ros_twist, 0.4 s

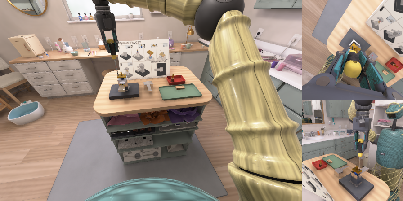R 772 157 300, -1 1 -100, 46 -89 -1, 31. Base. Camera 132 -34 463, 76 -2 -65, -4 -100 -2

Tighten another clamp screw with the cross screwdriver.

twist: {linear: {x: -0.004, y: -0.005, z: 0.000}, angular: {x: -0.01, y: 0.00, z: -2.02}}
gripper: {position: 0.021}
cmd_vel: {linear: {x: 0.000, y: 0.000}, angular: {z: 0.000}}
